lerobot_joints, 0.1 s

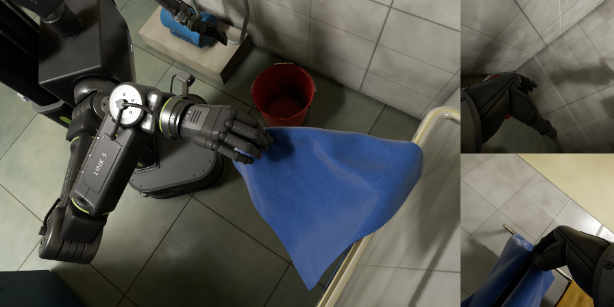R joints 26 105 15 124 43 -74 66, 444 -452 1138, 68 -44 -59, 49 -32 81, 0, tips 15 36 103, 18 45 106, 6 42 105, -10 43 100, -22 45 91. L joints -1 65 -58 89 23 49 115, 334 228 542, 2 -100 3, -98 -2 20, 81, tips 13 10 103, 18 -89 104, 3 -89 105, -11 -90 102, -24 -88 86. Torso joints 479. Camera 453 -623 1591, -12 34 -93, 96 -18 -19
{"right_j1.pos": 26.1, "right_j2.pos": 105.5, "right_j3.pos": 14.5, "right_j4.pos": 123.9, "right_j5.pos": 43.2, "right_j6.pos": -74.4, "right_j7.pos": 65.9, "right_grip.pos": 0, "right_thumb_x.pos": 14.7, "right_thumb_y.pos": 35.8, "right_thumb_z.pos": 103.1, "right_index_x.pos": 17.8, "right_index_y.pos": 45.0, "right_index_z.pos": 105.6, "right_middle_x.pos": 6.2, "right_middle_y.pos": 41.8, "right_middle_z.pos": 105.1, "right_ring_x.pos": -10.1, "right_ring_y.pos": 43.1, "right_ring_z.pos": 100.2, "right_little_x.pos": -22.4, "right_little_y.pos": 45.1, "right_little_z.pos": 90.8, "left_j1.pos": -0.9, "left_j2.pos": 64.6, "left_j3.pos": -58.1, "left_j4.pos": 89.0, "left_j5.pos": 23.3, "left_j6.pos": 48.6, "left_j7.pos": 115.4, "left_grip.pos": 100, "left_thumb_x.pos": 12.6, "left_thumb_y.pos": 10.3, "left_thumb_z.pos": 103.3, "left_index_x.pos": 17.7, "left_index_y.pos": -89.0, "left_index_z.pos": 104.3, "left_middle_x.pos": 3.3, "left_middle_y.pos": -89.5, "left_middle_z.pos": 105.3, "left_ring_x.pos": -10.6, "left_ring_y.pos": -90.1, "left_ring_z.pos": 102.1, "left_little_x.pos": -23.6, "left_little_y.pos": -87.9, "left_little_z.pos": 85.7, "t1.pos": 479.0}

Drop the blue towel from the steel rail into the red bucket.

{"right_j1.pos": 36.6, "right_j2.pos": 103.3, "right_j3.pos": -4.9, "right_j4.pos": 132.9, "right_j5.pos": 35.7, "right_j6.pos": -74.1, "right_j7.pos": 74.2, "right_grip.pos": 0, "right_thumb_x.pos": 17.0, "right_thumb_y.pos": 64.0, "right_thumb_z.pos": 86.3, "right_index_x.pos": 16.2, "right_index_y.pos": 25.0, "right_index_z.pos": 95.6, "right_middle_x.pos": 4.2, "right_middle_y.pos": 32.2, "right_middle_z.pos": 100.0, "right_ring_x.pos": -10.1, "right_ring_y.pos": 43.8, "right_ring_z.pos": 100.3, "right_little_x.pos": -22.5, "right_little_y.pos": 45.1, "right_little_z.pos": 90.8, "left_j1.pos": -1.0, "left_j2.pos": 64.6, "left_j3.pos": -58.0, "left_j4.pos": 89.0, "left_j5.pos": 23.3, "left_j6.pos": 48.6, "left_j7.pos": 115.4, "left_grip.pos": 100, "left_thumb_x.pos": 12.6, "left_thumb_y.pos": 10.3, "left_thumb_z.pos": 103.3, "left_index_x.pos": 17.8, "left_index_y.pos": -89.0, "left_index_z.pos": 104.3, "left_middle_x.pos": 3.3, "left_middle_y.pos": -89.5, "left_middle_z.pos": 105.3, "left_ring_x.pos": -10.6, "left_ring_y.pos": -90.1, "left_ring_z.pos": 102.1, "left_little_x.pos": -23.7, "left_little_y.pos": -87.9, "left_little_z.pos": 85.7, "t1.pos": 478.7}
